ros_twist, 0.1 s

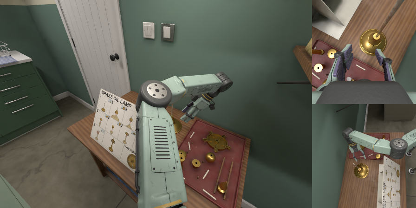R 776 168 150, -19 50 -84, 93 37 1, 63. Base. Camera 232 43 614, 70 40 -59, 50 -87 0

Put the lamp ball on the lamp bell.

twist: {linear: {x: -0.085, y: -0.150, z: -0.015}, angular: {x: -0.02, y: -0.01, z: 0.65}}
gripper: {position: 0.065}
cmd_vel: {linear: {x: 0.000, y: 0.000}, angular: {z: 0.00}}
